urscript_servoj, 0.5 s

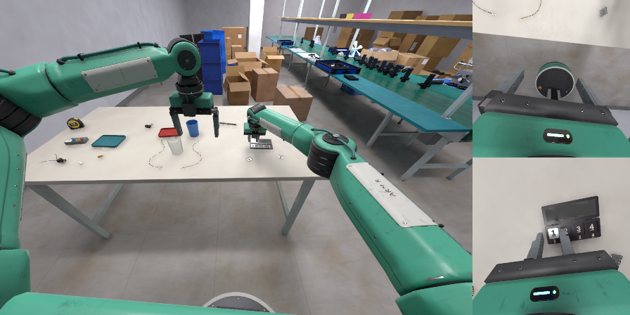R joints 85 -1 -95 31 -100 65 -146, 871 -45 49, 36 1 -93, 2 -100 -1, 32. L joints 110 37 -92 99 108 -97 63, 568 156 284, 0 0 -100, 0 -100 0, 110. Torso joints 566. Camera 141 6 564, 74 4 -67, 6 -100 0
servoj([1.4843, -0.0126, -1.6535, 0.5415, -1.7459, 1.1370, -2.5441]) # right
rq_move(180) # right
servoj([1.9248, 0.6441, -1.6021, 1.7359, 1.8786, -1.7011, 1.1072]) # left
rq_move(0) # left
set_torso([0.566])

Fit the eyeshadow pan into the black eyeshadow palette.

servoj([1.5597, 0.0596, -1.6471, 0.7010, -1.7396, 1.2121, -2.4689]) # right
